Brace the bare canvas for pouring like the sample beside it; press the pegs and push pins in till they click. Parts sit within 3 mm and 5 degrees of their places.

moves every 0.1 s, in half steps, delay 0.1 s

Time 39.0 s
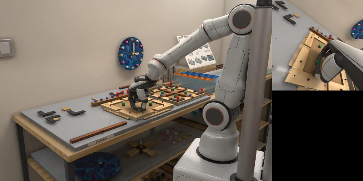C516 R505616558498600503441497581002t524550654i526582656m509564589r485561579l469559572e599503474

R502500501t502510496i502490496
R502498501t501503499i501496499
Rt500499500i500501500
R500496500t500499500
R500490500t500498499i500502499
R500482500t500498499i500502499
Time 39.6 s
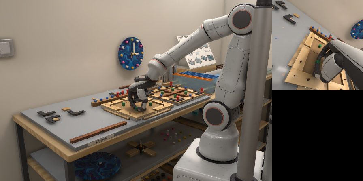C516 R505615558498600503441497581005t524548654i526584656m509564589r485561579l469559572e599504473

R500472500t500495500i499506499m500499503r500499502l500499502
R500462500t500495501i499506501m500499508l501496504
R502454501t500497501i499504501m500497511r500497509l500499506
R502448501m500498510r500498506l502497506
R500456500m500500508r500497506l501499507
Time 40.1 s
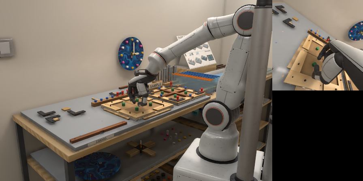C516 R505606558498600503441496581012t524542654i525590656m509561598r486558585l469557577e604505470

R500470500m500501505r500498505l501499506
R500486500
Rm500500502r500500503
Rr500501502l501500502
Rr500501502
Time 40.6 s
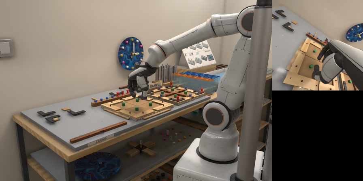C516 R505600558498600503441496581012t524543654i525591656m509561605r486557592l470556584e605505469

Rr500501502
B498494500
Rr500500501 B495483500
B491469500
B488458500
B485450500
